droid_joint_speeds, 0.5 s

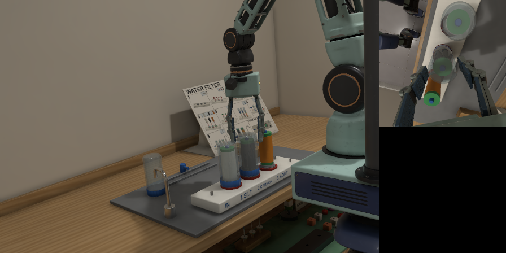R joints 0 8 -6 129 1 43 -128, 376 -31 1034, 0 0 -100, 85 53 0, 67. Torso joints 418. Base. Camera -392 891 1353, 72 -66 -22, -69 -72 -11

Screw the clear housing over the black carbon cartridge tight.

[0.01, 0.00, 0.01, 0.00, 0.00, 0.00, -0.08, 0.62, 0.000, 0.000, 0.000, 0.000]
